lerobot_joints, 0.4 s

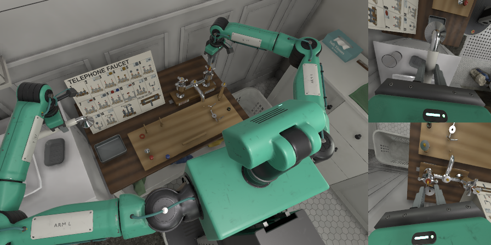R joints 94 35 -102 77 -83 82 -168, 701 -238 237, -1 1 -100, -47 88 2, 25. L joints 103 79 -94 105 -85 98 -57, 507 499 342, 0 0 -100, -99 -13 0, 23. Torso joints 738. Base. Camera -6 270 1141, 41 -23 -88, -38 -92 7
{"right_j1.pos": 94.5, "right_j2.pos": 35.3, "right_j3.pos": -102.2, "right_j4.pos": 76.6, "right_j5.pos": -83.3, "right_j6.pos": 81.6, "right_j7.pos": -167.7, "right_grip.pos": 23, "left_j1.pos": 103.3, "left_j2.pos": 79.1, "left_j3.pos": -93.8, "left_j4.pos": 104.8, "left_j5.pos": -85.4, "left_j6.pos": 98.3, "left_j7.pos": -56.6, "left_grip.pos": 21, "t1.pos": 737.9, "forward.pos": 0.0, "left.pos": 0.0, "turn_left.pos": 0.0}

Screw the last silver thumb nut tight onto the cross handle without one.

{"right_j1.pos": 94.3, "right_j2.pos": 34.1, "right_j3.pos": -102.1, "right_j4.pos": 74.5, "right_j5.pos": -83.7, "right_j6.pos": 81.5, "right_j7.pos": -169.3, "right_grip.pos": 0, "left_j1.pos": 103.4, "left_j2.pos": 79.1, "left_j3.pos": -93.7, "left_j4.pos": 104.8, "left_j5.pos": -85.3, "left_j6.pos": 98.3, "left_j7.pos": -56.6, "left_grip.pos": 0, "t1.pos": 738.0, "forward.pos": 0.0, "left.pos": 0.0, "turn_left.pos": 0.0}
